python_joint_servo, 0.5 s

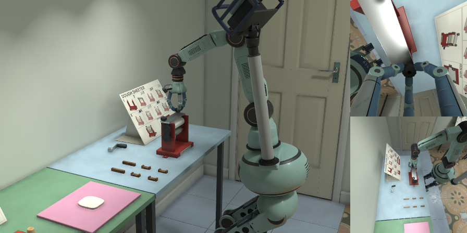R joints 8 1 109 2 60 50, 384 -51 201, -1 1 -100, 52 -86 -1, 24, tips 0 -19 146, 18 11 146, -17 11 146. Torso joints 191. Base. Camera -283 1997 835, 30 -91 -30, -95 -31 -1
arm.servo_j([0.140, 0.012, 1.910, 0.036, 1.044, 0.871])
arm.gripper.move(0.024)
arm.move_thumb(0.000, -0.019, 0.146)
arm.move_index(0.018, 0.011, 0.146)
arm.move_middle(-0.017, 0.011, 0.146)
torso.move(0.191)
base.move(0.000, 0.000, 0.000)

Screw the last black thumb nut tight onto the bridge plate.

arm.servo_j([0.137, 0.017, 1.906, 0.035, 1.041, 1.991])
arm.gripper.move(0.009)
arm.move_thumb(0.000, 0.000, 0.136)
arm.move_index(-0.007, -0.004, 0.130)
arm.move_middle(0.008, -0.004, 0.130)
